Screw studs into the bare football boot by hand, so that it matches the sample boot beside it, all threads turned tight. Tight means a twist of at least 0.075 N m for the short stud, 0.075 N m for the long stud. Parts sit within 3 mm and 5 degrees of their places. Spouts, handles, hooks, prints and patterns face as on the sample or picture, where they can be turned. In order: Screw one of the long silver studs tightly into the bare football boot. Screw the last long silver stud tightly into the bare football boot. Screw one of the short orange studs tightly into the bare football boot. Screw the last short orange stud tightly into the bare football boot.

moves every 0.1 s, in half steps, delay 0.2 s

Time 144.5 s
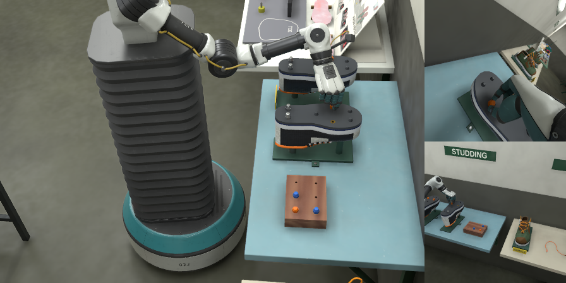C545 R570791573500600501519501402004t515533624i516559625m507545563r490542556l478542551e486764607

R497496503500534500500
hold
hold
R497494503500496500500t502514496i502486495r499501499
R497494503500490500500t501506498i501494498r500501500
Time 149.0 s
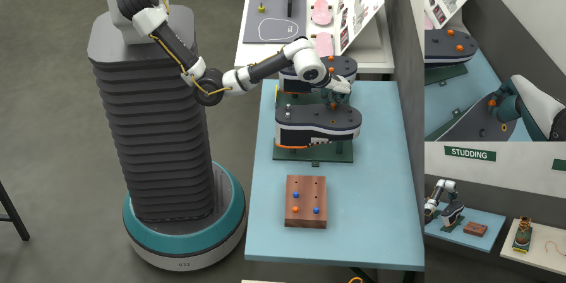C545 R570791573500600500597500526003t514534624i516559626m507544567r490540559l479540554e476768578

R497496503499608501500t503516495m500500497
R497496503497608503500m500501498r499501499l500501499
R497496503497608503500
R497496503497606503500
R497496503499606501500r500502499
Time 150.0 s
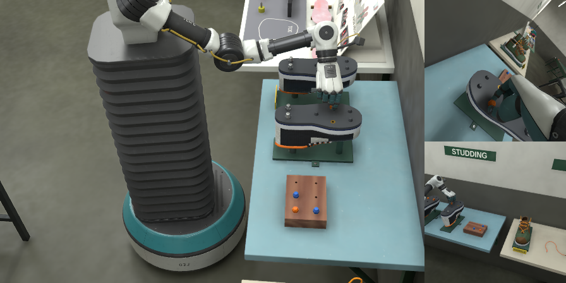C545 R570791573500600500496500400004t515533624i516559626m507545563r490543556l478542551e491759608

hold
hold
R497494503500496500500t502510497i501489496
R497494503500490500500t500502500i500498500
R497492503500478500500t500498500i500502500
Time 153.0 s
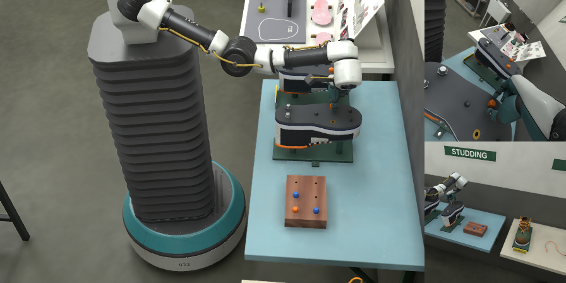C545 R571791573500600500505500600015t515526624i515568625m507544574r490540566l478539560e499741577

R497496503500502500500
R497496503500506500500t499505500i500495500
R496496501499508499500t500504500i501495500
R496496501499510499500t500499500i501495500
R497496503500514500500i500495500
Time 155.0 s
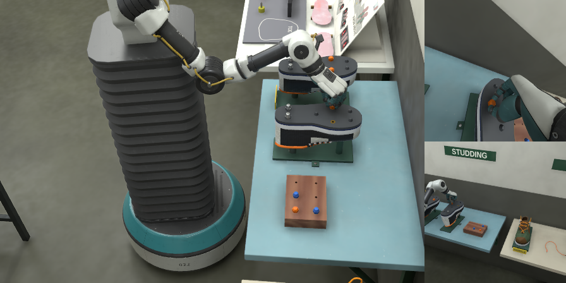C545 R570791573500600501581500442003t515534624i516560625m507544564r490541557l479540552e476772597

R497496503499606501500i502485494r500501499l500501499
R497496503499600501500
R497496503500584500500
R497496503500560500500
R497494503500530500500
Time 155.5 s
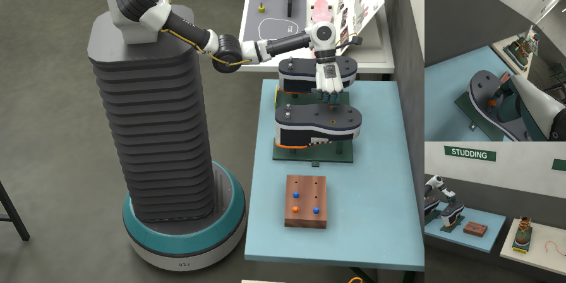C545 R570791573500600500501500400004t516533624i516559625m507545563r490542556l478542551e490760608

hold
hold
R497494503500496500500t501513496i502487496
R499494501500490500500t500505499i501495499
R499494501500478500500t500499500i500501500
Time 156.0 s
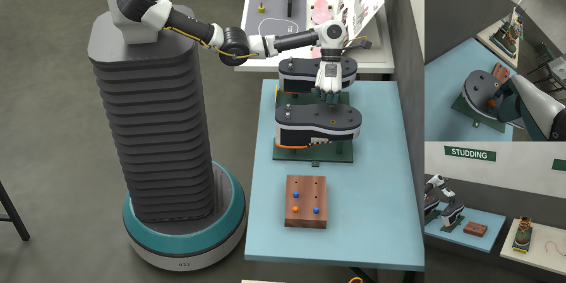C545 R570791573500600500482500402004t516533624i516559625m507545563r490542556l478542551e495753608

R496494501500464500500t500497500i500503500
R499494501500434500500t500495500i500504500
R499494501500408500500t499495500i499506500m500500503r500498503l501498502
R499496501500398500500i499504500m500499507r500498506l501498505
R499496501499394499500m500499504r500500505l500499504
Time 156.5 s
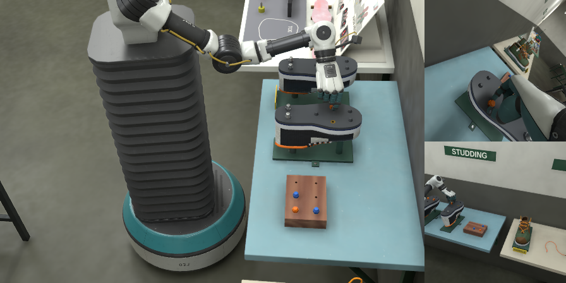C545 R570791573499600501520501402011t516529624i516564625m507545563r490542556l478541551e490760608

R499496501499394499500m499499506r500500503l500499503
R499496501500394500500m499499505r500500502l500500502
R500496503500394500500m500499504r500500502
R500496503501392499500m500500502r500500502l500500502
R497498503503392500500m500501502r500500502
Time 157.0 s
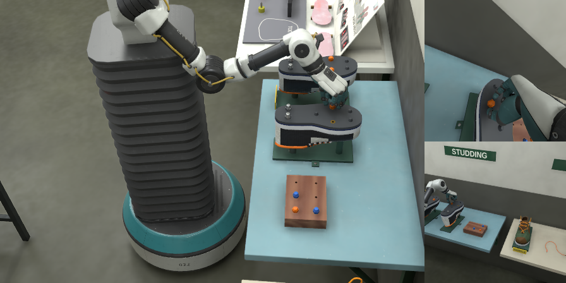C545 R570790573499600499592500460014t515526624i515567625m506543572r490541563l478539557e476772598

R497496503501392501500r500500502l501500502
R497496503501394501500
R499496501503394500500
R499498501503394500500
R499496501501396501500
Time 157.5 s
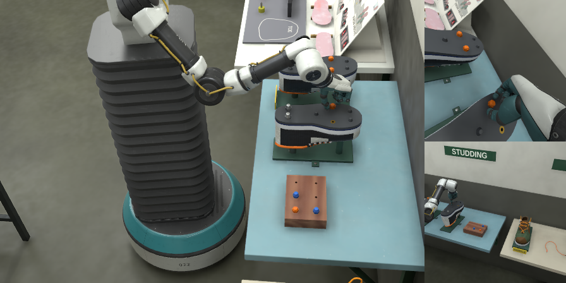C545 R570791573500600499585501553014t515526624i515567625m506544574r490541565l479539559e477767577

R497496503500412500500
R496496504501428499500
R496498504500438500500
R497496503500454500500
R497494503500476500500
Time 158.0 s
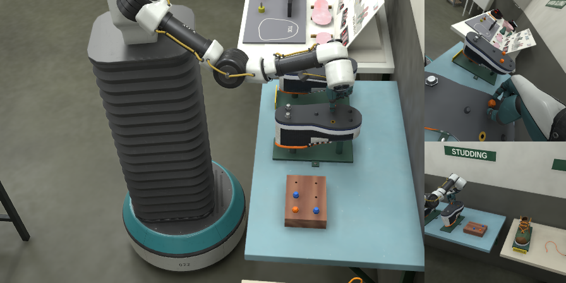C545 R571791573500600500520500598014t515526624i515567625m506544574r490541566l479539559e493749575

hold
R496496501
hold
hold
R497496503500504500500t500505500i500495500
hold
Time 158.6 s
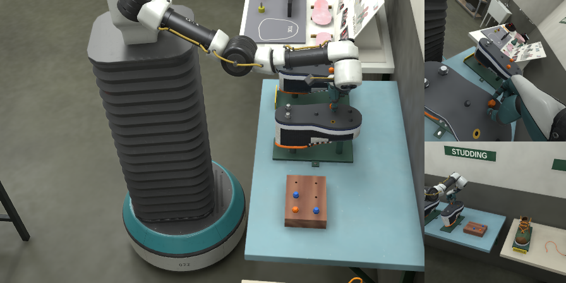C545 R571791573500600500504500600014t515526624i515567625m506544574r490541566l479539559e500740577

R496498501500506500500t500505500i501494500
R497496503500508500500t500505500i501494500
R497496503500512500500t500505500i501494500
R497496503499518499500t500503499i500497499
R497498503499534499500t501509497i501491497m500500498r500500499l500500499
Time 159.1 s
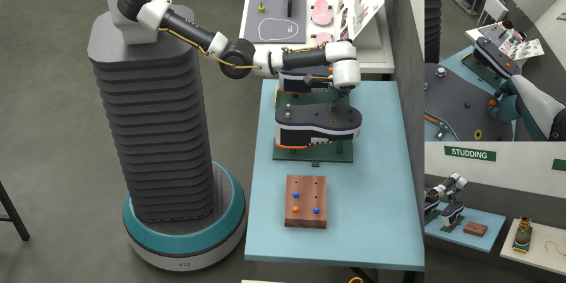C545 R571791573500600500509500600006t515532625i516561626m506544575r490541566l479539559e498742577

R497498500500552500500t501516494i502485494m500500497r500500497l500500497
R497496500500572500500t502518494i503484494m500500497
R499496501500588500500t502518494i503483493m500500497r500500497l501500497
R497496503500598500500m500500497r500500497
R497496503500604500500t503517494m500500497l501501498
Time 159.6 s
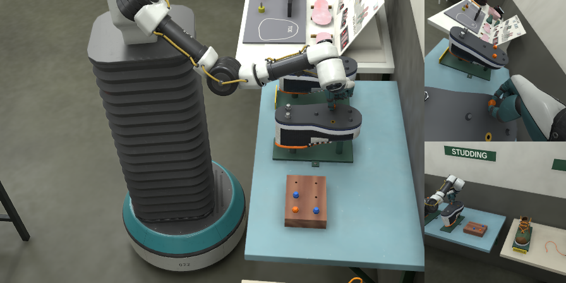C545 R571791573500600499552501585003t514533624i516559626m506544572r490541563l479539557e488755574

R497496503500606500500i503483494m500500497r500500497l500500498
R499496501500604500500
R499496501500606500500m500500497r500501497l500500498
R497496503499606501500
R497496503499608501500m500500497l500501498
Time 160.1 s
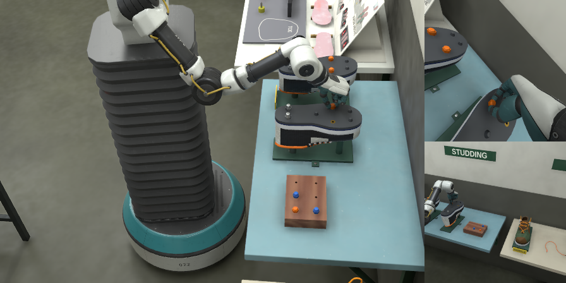C545 R570791573500600501600500508003t515534624i516559626m506544567r490541559l479540554e474770582

R497496503499606501500m500500497r499501499
R497496503499606501500
R497496503497606503500
R497496503499606501500r500501499l500501499
R497496503499606501500
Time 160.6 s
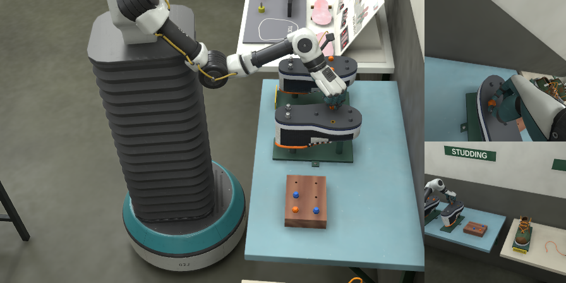C545 R570791573500600501563501422003t515534624i516559626m507545563r490542557l478541551e478770602

R497496503499594501500
R497496503499578501500
R497494503500548500500
hold
hold
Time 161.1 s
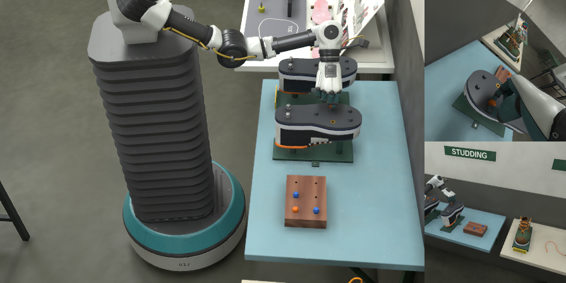C545 R570791573500600500485500401003t515533624i516559626m507544563r490543556l478542550e494756608

R496494501500496500500t503514496i502485495
R497494503500490500500t501506498i501494498
R497494503500478500500t499500500i500501500
R499494501501464499500t499498500i499503500
R499492501501436499500t499496500i499504500
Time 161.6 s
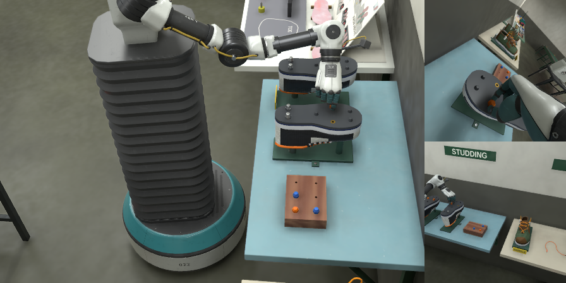C545 R570791573499600500487500401005t516533624i516560626m507544563r490543556l478542550e495754608

R499494501500410500500t500493500i500507500m500500503r500499504l500499503
R499496501500396500500t500495500i500505500m500499504
R499496501499392499500t500498500m500499508r500497504l501498506
R499496501499394499500m500499507r500499505l501499503
R499498501500394500500r500499505
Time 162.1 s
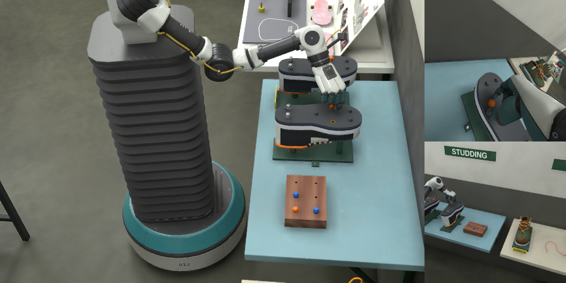C545 R570791573499600501555501416015t515526624i516567626m507544566r490542559l478540553e483766606

R499496501500394500500m500500502r500500504l500500502
R500496503501394499500m500500502
R498496504501394499500m500501502
R497496503500394500500r500500501l500500502
R497496503501394501500
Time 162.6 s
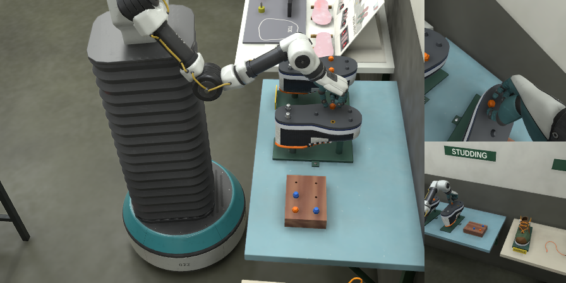C545 R571791573500600499600500498014t515526624i516568626m507543573r490540565l478539558e474772589

R499496501501394501500l501500501
R499496501501394501500
R499498501503396500500
R497496503503412500500
R497496503500430500500
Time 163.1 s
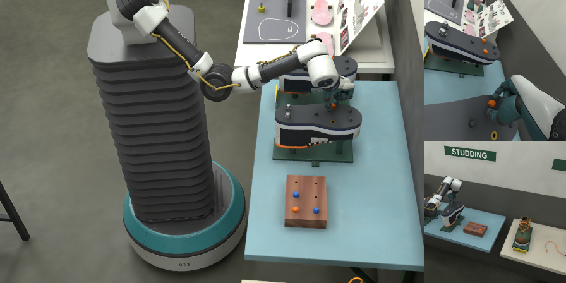C545 R571791573500600499558501582015t515526624i516568626m507544574r490540566l479539559e483760574

R497498503500438500500
R496498504500452500500
R494494503500476500500
hold
R497496500
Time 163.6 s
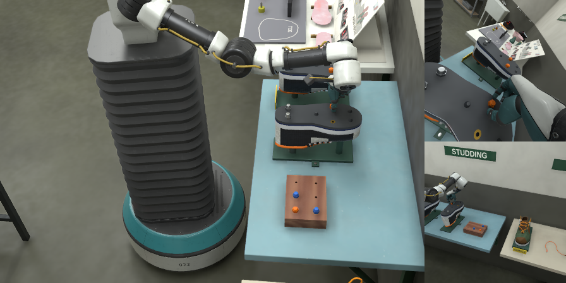C545 R571791573500600500505500600015t515526624i516568626m507544574r490540566l479539559e499742577

hold
hold
hold
R497496503499502499500t500505500i500494500
R497496503499504499500
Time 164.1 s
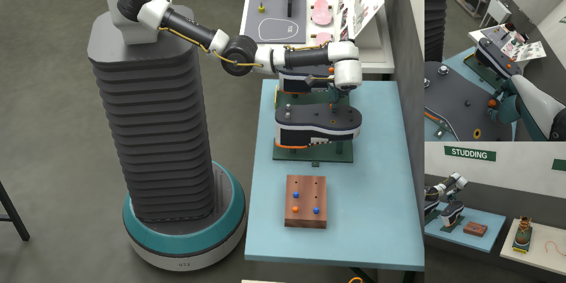C545 R571791573500600500504500600015t515526624i516568626m507544574r490540566l479539559e500740577

R494496503500506500500t500505500i500493500
R497496503500508500500t500504500i500493500
R497496503500512500500t500504500i501493500
R497496503500518500500t500503499i501495498
R497498500500534500500t501510497i502489496m500500498r500500498l500500499
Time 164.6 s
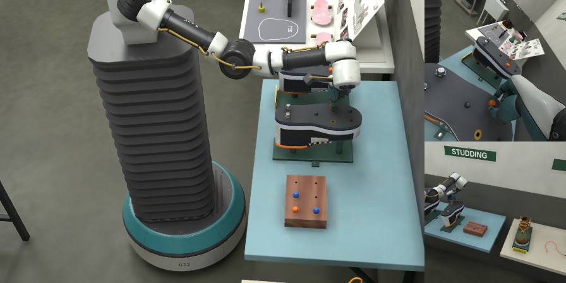C545 R571791573500600500510500600006t515531625i515560627m507544574r490540566l479539559e498743577

R497498500500552500500t502516494i503484493m500500497r500500497l500500497
R497496500500572500500t503517494i503483493m500500497r500500497
R496496501500586500500m500500497r500500497l501500498
R496496501500596500500i502483493m500500497r500500497l501501498
R497496503499604499500m500500497r500500497l501501498
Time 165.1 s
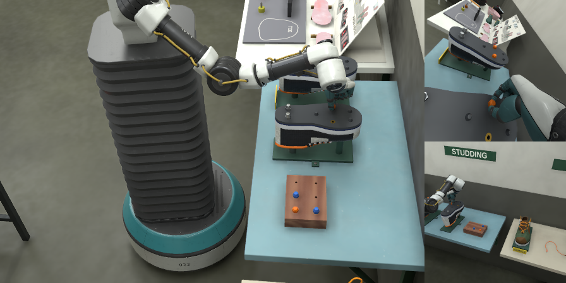C545 R571791573499600500552501585003t514533624i517559626m507544571r490540563l479539557e488755574

R497496503499606499500i502482493m500500497r500500497l500500498
R497496503500606500500m500500497r500500497l500500498
R497496503499608501500
R497496503499608501500t504515495m500500497r500501498l500501498
R497496503499608501500
